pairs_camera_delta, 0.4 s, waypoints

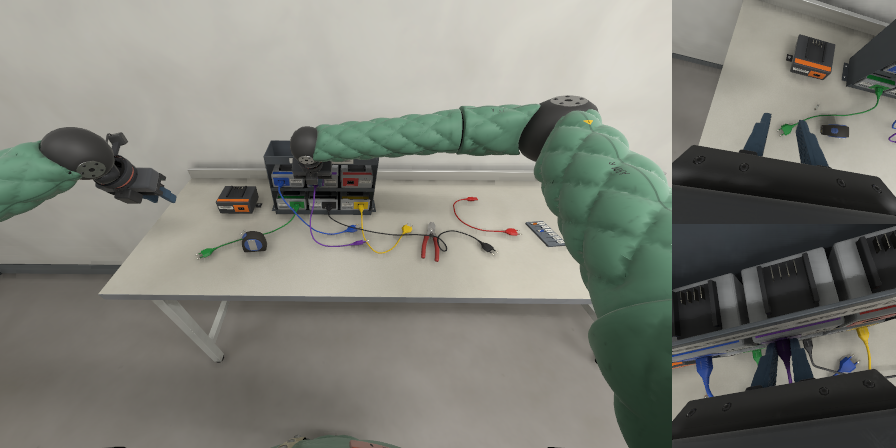R -67 -136 796, 1 27 96, 100 1 -1, 19. L -446 -67 622, -1 26 97, 100 1 0, 36. Base. Head 0 43. Camera 605, 0 -73 -69

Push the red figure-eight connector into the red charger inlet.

R: position x=+1 y=-1 z=-4 rotation rx=+0.5 ry=-0.1 rz=+0.2 grip=+17 | L: position x=+0 y=+0 z=-1 | base forward=+0 left=+0 turn_left=+0.0 | head pan=+0.1 tilt=+0.0
